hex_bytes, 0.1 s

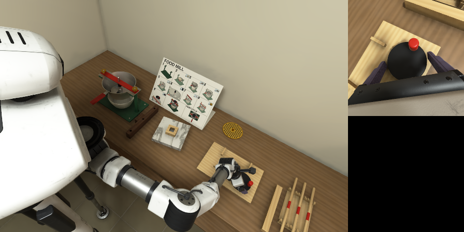R 423 964 400, 57 82 5, 10 -1 -99, 110. Base. Camera 1786, 6 77 64, 100 -8 0

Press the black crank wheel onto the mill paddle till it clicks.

8007FB80980080080000B800800800
